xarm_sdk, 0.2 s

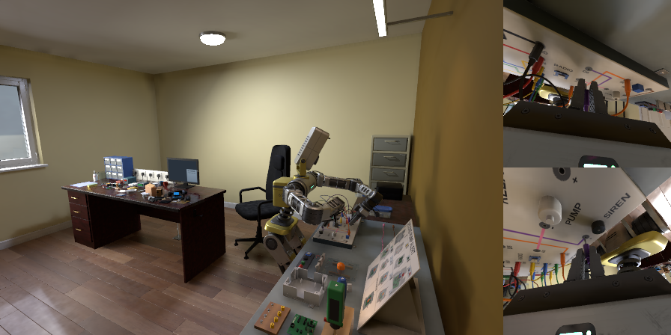R 208 -87 74, -42 44 -80, -72 -69 0, 11. L 347 7 75, -59 -15 -79, 24 -97 0, 11. Base. Camera 503 -1554 671, -46 87 -17, 89 46 -2
right.set_servo_cartesian([207.9, -87.4, 73.8, -179.9, 37.0, -46.3])
right.set_gripper_position(82)
left.set_servo_cartesian([346.7, 6.7, 74.8, -179.9, 37.4, 14.1])
left.set_gripper_position(82)
base.move(0.0, 0.0, 0.0)

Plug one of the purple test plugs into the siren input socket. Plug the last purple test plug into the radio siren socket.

right.set_servo_cartesian([208.0, -87.4, 74.1, -179.9, 37.0, -46.3])
right.set_gripper_position(0)
left.set_servo_cartesian([346.8, 6.7, 75.2, -179.9, 37.4, 14.1])
left.set_gripper_position(0)
base.move(-0.1, 0.0, 0.0)
